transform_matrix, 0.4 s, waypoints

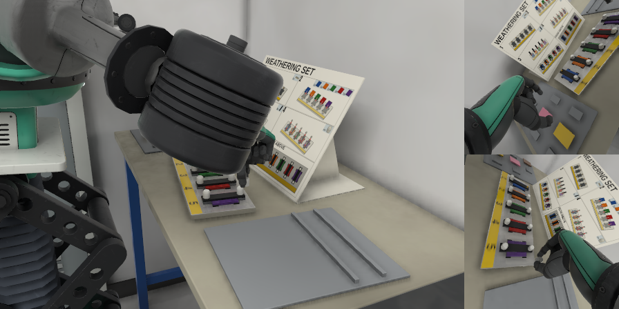R 397 -95 80, 0 -1 -100, 63 78 -1, 3, tips 16 32 124, 16 56 125, 7 45 63, -10 43 56, -22 42 51. L 371 386 155, 0 0 -100, -86 50 0, 35, tips 15 -12 124, 15 -81 126, 7 -43 74, -10 -40 66, -21 -39 60. Base. Camera 65 -768 413, 39 85 -35, 91 -41 0
right matrix: -0.780 0.626 0.001 0.397 0.626 0.780 -0.009 -0.095 -0.006 -0.006 -1.000 0.080; gripper: 0.003; thumb: 0.016 0.032 0.124; index: 0.016 0.056 0.125; middle: 0.007 0.045 0.063; ring: -0.010 0.043 0.056; little: -0.022 0.042 0.051
left matrix: -0.504 -0.864 0.001 0.371 -0.864 0.504 0.001 0.386 -0.001 -0.001 -1.000 0.155; gripper: 0.035; thumb: 0.015 -0.012 0.124; index: 0.015 -0.081 0.126; middle: 0.007 -0.043 0.074; ring: -0.010 -0.040 0.066; little: -0.021 -0.039 0.060
base: 0.000 0.000 0.000

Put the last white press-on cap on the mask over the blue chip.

right matrix: -0.780 0.626 0.005 0.426 0.626 0.780 -0.001 0.070 -0.004 0.002 -1.000 0.081; gripper: 0.000; thumb: 0.017 0.044 0.121; index: 0.018 0.046 0.122; ring: -0.010 0.043 0.055
left matrix: -0.504 -0.864 0.001 0.371 -0.864 0.504 0.000 0.386 -0.001 -0.001 -1.000 0.155; ring: -0.010 -0.040 0.065
